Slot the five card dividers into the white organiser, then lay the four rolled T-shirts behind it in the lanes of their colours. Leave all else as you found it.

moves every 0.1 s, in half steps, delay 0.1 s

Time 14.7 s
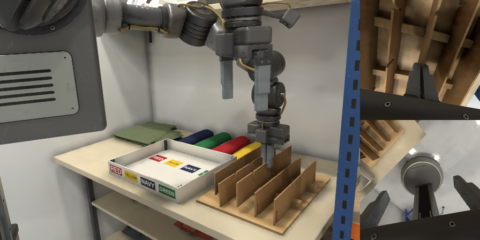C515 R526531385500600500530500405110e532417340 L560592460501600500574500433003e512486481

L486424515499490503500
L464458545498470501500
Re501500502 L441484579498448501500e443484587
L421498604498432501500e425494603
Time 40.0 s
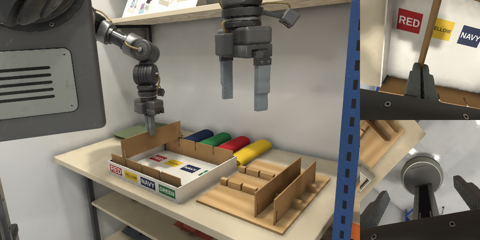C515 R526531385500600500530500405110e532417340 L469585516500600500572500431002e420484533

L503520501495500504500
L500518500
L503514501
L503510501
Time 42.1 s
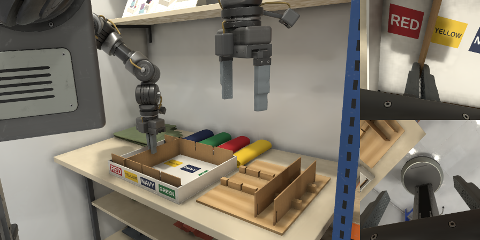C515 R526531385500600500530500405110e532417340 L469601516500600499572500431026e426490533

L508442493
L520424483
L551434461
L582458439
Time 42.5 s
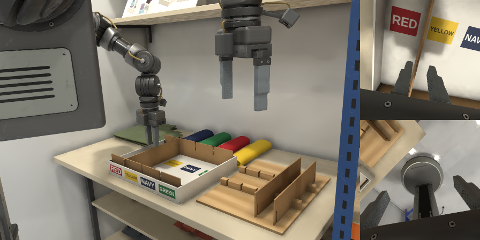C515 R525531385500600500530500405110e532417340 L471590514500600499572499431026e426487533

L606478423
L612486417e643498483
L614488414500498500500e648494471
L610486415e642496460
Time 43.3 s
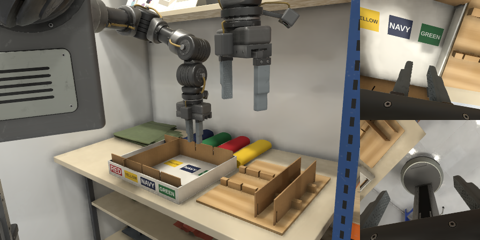C515 R526531385500600500530500405110e532417340 L513583482500600500573500431026e478487519

L610488415
L612486415e602492412
L612486415
L612486415
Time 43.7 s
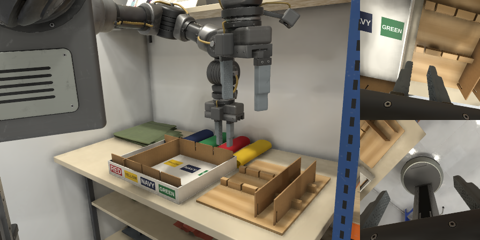C515 R526531385500600500530500405110e533417340 L535580465500600500573500432026e499486501

L606488417
L601488422
L578490442501498497500
L548494464
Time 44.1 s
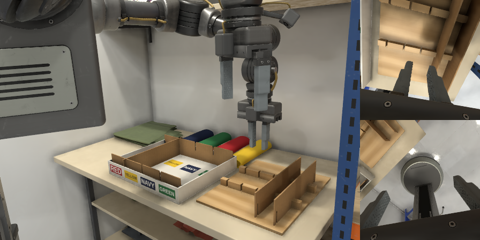C515 R526531385500600500530500405110e533417340 L555578448499600500573500432026e512486481

L521496485
hold
L501500502
hold
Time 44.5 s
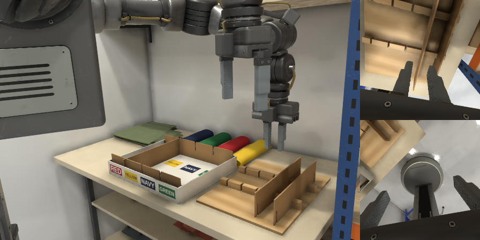C515 R526531385500600500530500405110e533417340 L559577445500600500574500433026e514486478

hold
L509506503
L518518511500500500497
L528546514
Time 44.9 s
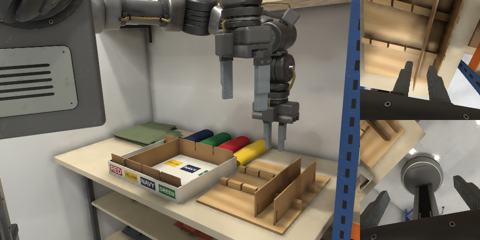C515 R526531385500600500530500405110e533417340 L561578446500600500574500433026e514486476

L530572516
L522590510
L510592505500502500500
L500572500
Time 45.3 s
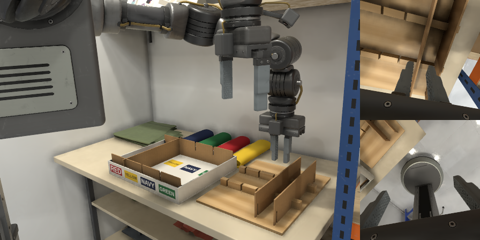C515 R526531385500600500530500405110e533417340 L566592448500600500574500433023e516497469

L498544501
L500520500
L500510500500498500477
hold
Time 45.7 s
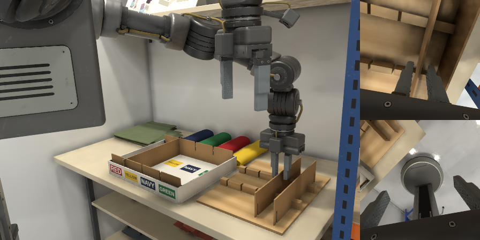C515 R526531385500600500530500405110e533417340 L565601448500600500573500432023e515502466

L500500500
hold
hold
hold
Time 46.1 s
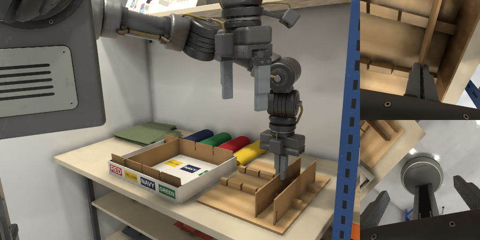C515 R526531385500600500530500405110e533417340 L566601448500600500574500433002e515502466

L500498500
L500486500
L500466500
L500432500
L498406501e500432534
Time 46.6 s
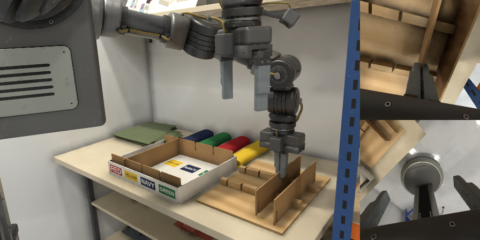C515 R526531385500600500530500405110e533417340 L566597448500600500574500433002e515498469

L494402502e496430535
L482420510e493442538
L453454529
L422484554500502500500
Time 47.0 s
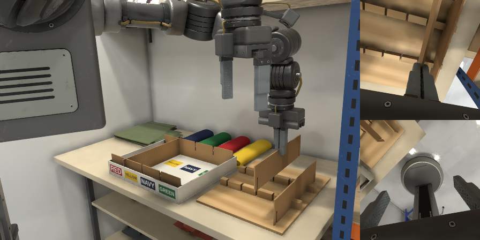C515 R526531385500600500530500405110e532417340 L563580449500600500574500433002e513486478

L397500572
L385500580
L379500582
L378500578e408492600
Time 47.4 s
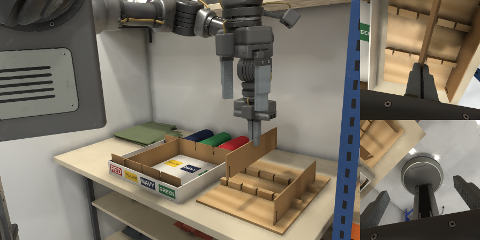C515 R526531385500600500530500405110e532417340 L544579464501600500573499432002e498485501

L378500578501502502500
L381500577
L381500581
L381500581
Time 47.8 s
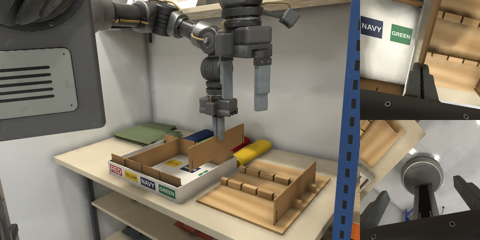C515 R526531385500600500530500405110e532417340 L520579479501600500573500431002e477484519

L382502579
L382506579501502502500
L392510571e378500538
L404514561e386498529
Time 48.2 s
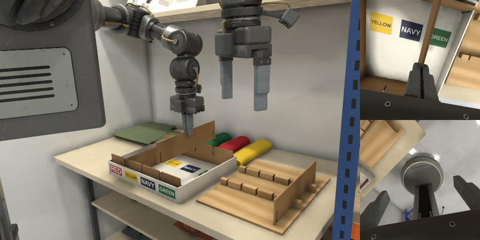C515 R526531385500600500530500405110e532417340 L497580496500600500572500431002e452484530

L439512540
L471510520
L495504506
hold
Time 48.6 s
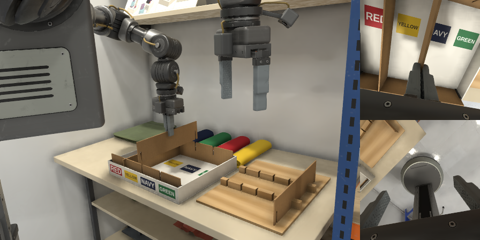C515 R525531385500600500530500405110e532417340 L486582503500600500572500431002e442485532

hold
hold
hold
L500506500
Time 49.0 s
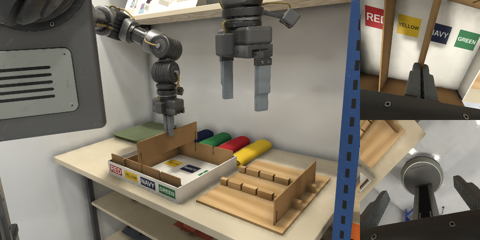C515 R526531385500600500530500405110e532417340 L486582503500600500572500431002e442485532

L500516500
L500522500498500501500
L500524500
L502522499496500501500
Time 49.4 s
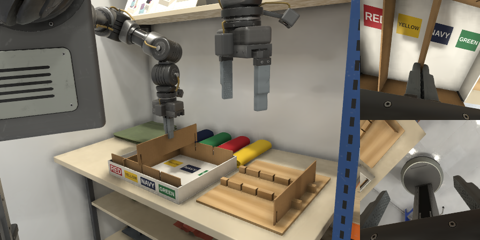C515 R526531385500600500530500405110e532417340 L486585503500600499572500431002e442486532

L500522500497500503500
L503516501497500503500
L503514501
L503510501
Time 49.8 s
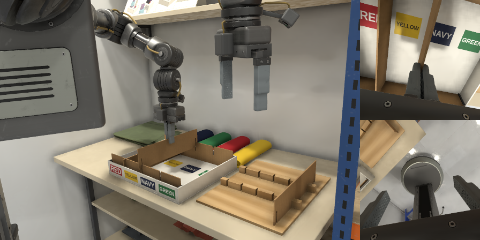C515 R526531385500600500530500405110e532417340 L487589503498600497572500431002e444488532

L503508503
L501510502503500497500
L497514499505500496500
L497524497
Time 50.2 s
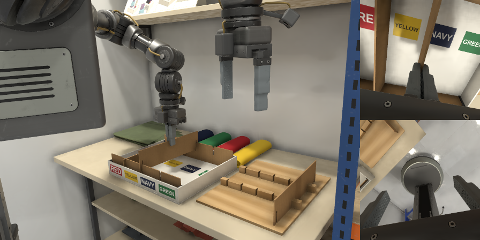C515 R526531385500600500530500405110e532417340 L487591503499600499572500431002e444489531

L497532497501500497500
L499538498
L499538498
L500532500
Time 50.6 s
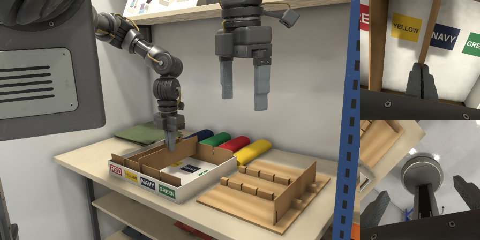C515 R526531385500600500530500405110e532417340 L487598503500600500572500431002e446493531

L500524500
L500514500
hold
hold
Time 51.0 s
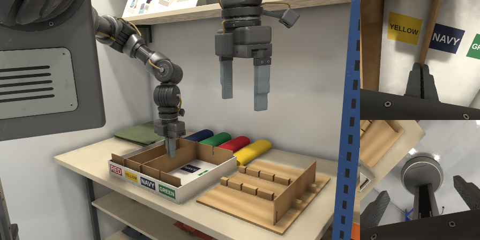C515 R526531385500600500530500405110e532417340 L487602503500600500572500431002e447495530

hold
L500502500500500500524
L500498500
L500484500
L502466499e497478503
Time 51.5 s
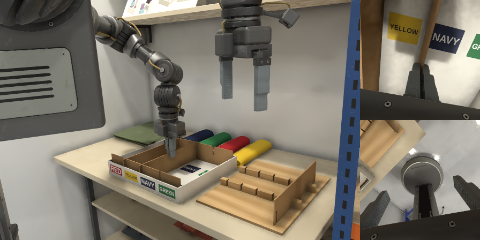C515 R526531385500600500530500405110e532417340 L486602503500600500572500431018e446494530

L510440493e499466504
L523424480e509462503
L553434454e552472492
L585460431e601486475
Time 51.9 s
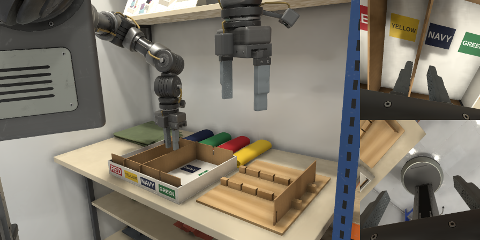C515 R525531385500600500530500405110e532417340 L491588499501600500572499431026e449488531

L605478415e633496456
L616484409500498500500e636498445
L612486409e627498437
L612486409
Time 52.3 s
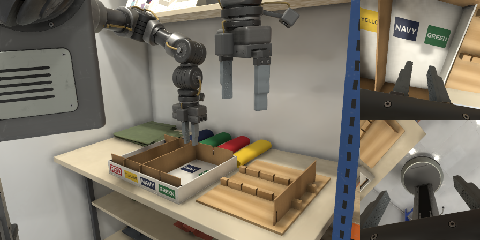C515 R526531385500600500530500405110e532417340 L513585482500600500573500431026e475487520

L610484409
L612486410500498500500
L614486408
L612486409
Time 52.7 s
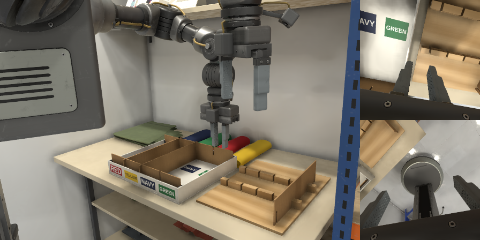C515 R525531385500600500530500405110e532417340 L532582466500600500573500432026e497487503

L612484409
L612484410e579492383
L609486414e572490375
L605486415499498498500
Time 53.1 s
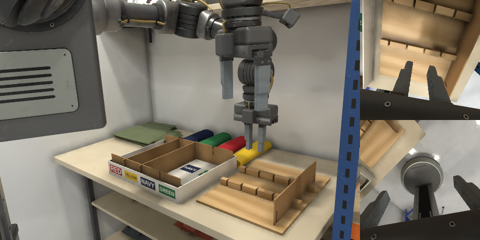C515 R526531385500600500530500405110e532417340 L554580448499600500573500432026e513486480

L578488436
L550494459
L523498487
L508500498
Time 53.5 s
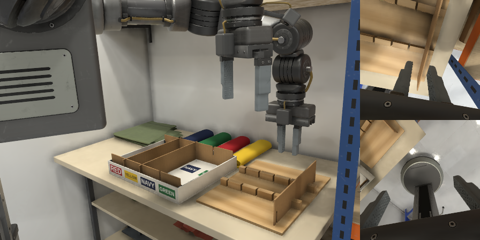C515 R526531385500600500530500405110e532417340 L568578436500600500574500433026e519486464

hold
hold
hold
L509506503
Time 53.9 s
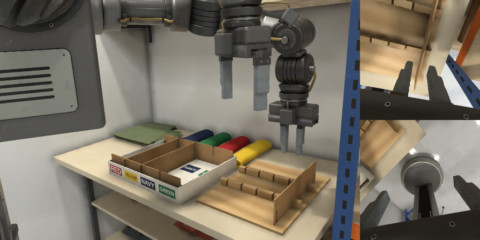C515 R526531385500600500530500405110e532417340 L568578436500600499574500433026e519486464

L520518511500500500497
L528546514
L530572516502500499497
L522590510
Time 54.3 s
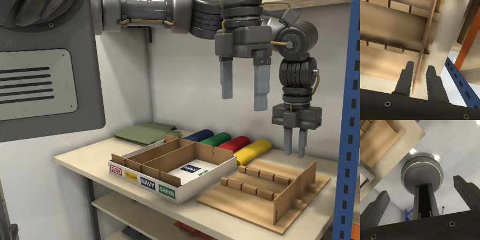C515 R526531385500600500530500405110e532417340 L572583438500600499574500433022e520492456

L510590505
L502572499
L500544500
L500520500
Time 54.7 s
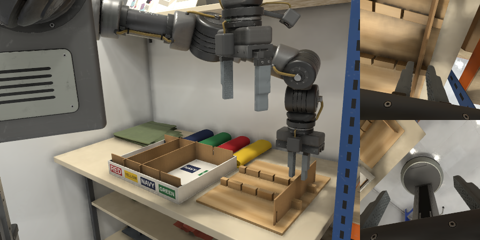C515 R526531385500600500530500405110e532417340 L574599439500600500574500433022e519504447

L499510503500500500478
hold
hold
hold
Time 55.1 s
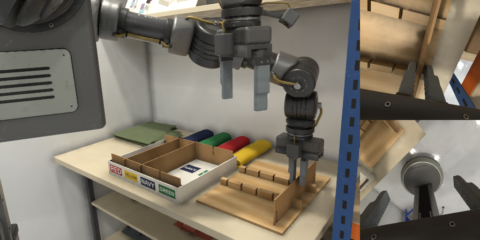C515 R526531385500600500530500405110e532417340 L574601439500600500574500433003e519505446

L499498498
L500488500
L500470500
L501438502
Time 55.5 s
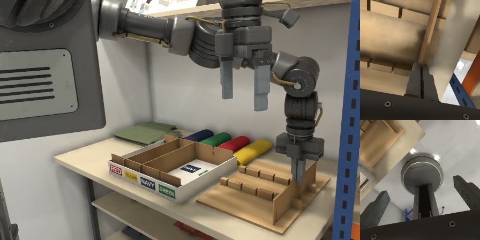C515 R526531385500600500530500405110e532417340 L574599439500600500574500433002e519503448

L500412500
L497404503
L489418505
L465448521
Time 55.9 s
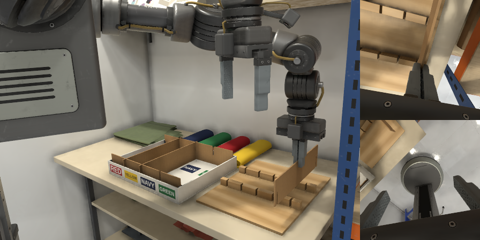C515 R526531385500600500530500405110e532417340 L574582439500600500574500433002e520490458

L437476541
L408496562e451484633
L395500573498502501500e441488634
L385500576e433492628
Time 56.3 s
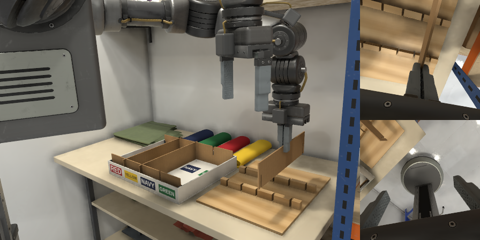C515 R526531385500600500530500405110e532417340 L561579448500600500574500433002e512486481

L383500574e426494617
L382500572
L385500574501502502500
L387502573
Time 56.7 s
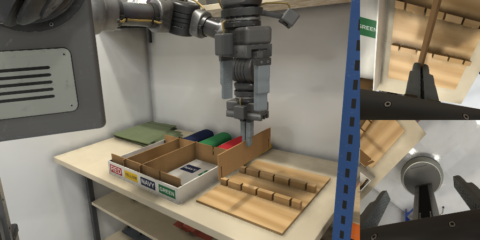C515 R526531385500600500530500405110e532417340 L539579463501600500573499432002e496485503

L385502576
L385504576
L389506572500502500500
L397512566e397500559
